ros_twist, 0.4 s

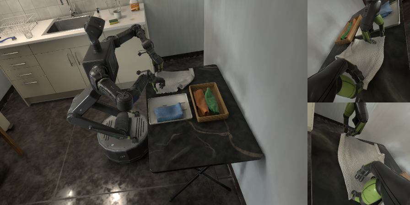R 415 -106 26, 1 0 -100, 67 74 1, 31, tips 15 24 124, 24 70 125, 6 70 126, -10 40 66, -21 39 59. L 415 96 55, 0 1 -100, -71 70 0, 0, tips 16 -41 122, 24 -56 125, 6 -57 125, -10 -43 56, -22 -42 51. Base. Camera 527 -1379 1029, -10 74 -66, 99 0 -15

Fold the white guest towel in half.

right_twist: {linear: {x: -0.001, y: 0.000, z: -0.025}, angular: {x: 0.00, y: 0.00, z: 0.00}}
right_gripper: {position: 0.030}
right_thumb: {thumb_x: 0.000, thumb_y: 0.000, thumb_z: 0.000}
right_index: {index_x: 0.000, index_y: 0.000, index_z: 0.000}
right_middle: {middle_x: 0.000, middle_y: 0.000, middle_z: 0.000}
right_ring: {ring_x: 0.000, ring_y: 0.000, ring_z: 0.000}
right_little: {little_x: 0.000, little_y: 0.000, little_z: 0.000}
left_twist: {linear: {x: 0.000, y: 0.000, z: 0.000}, angular: {x: 0.00, y: 0.00, z: 0.00}}
left_gripper: {position: 0.000}
left_thumb: {thumb_x: 0.000, thumb_y: 0.000, thumb_z: 0.000}
left_index: {index_x: 0.000, index_y: 0.000, index_z: 0.000}
left_middle: {middle_x: 0.000, middle_y: 0.000, middle_z: 0.000}
left_ring: {ring_x: 0.000, ring_y: 0.000, ring_z: 0.000}
left_little: {little_x: 0.000, little_y: 0.000, little_z: 0.000}
cmd_vel: {linear: {x: 0.000, y: 0.000}, angular: {z: 0.000}}
